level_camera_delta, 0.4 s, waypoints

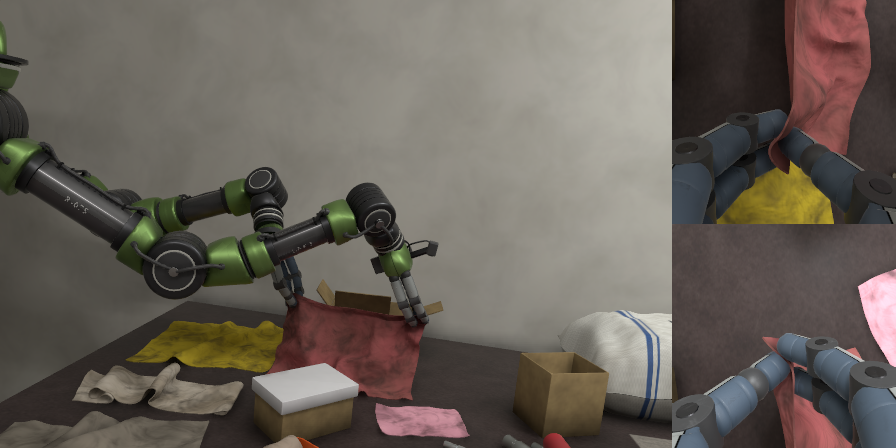R 182 311 1024, 44 89 -10, -21 -1 -98, 0, tips 0 -5 146, 12 5 148, -12 7 148. L -61 311 1070, 40 91 -12, -21 -3 -98, 0, tips 0 5 147, 12 -6 147, -12 -7 148. Camera 444, 1 14 99, 100 -8 0

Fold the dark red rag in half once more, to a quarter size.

R509532547502500499500t500512495i500489495m500491496 L508533541503500497501t500488494i500508497m500511496
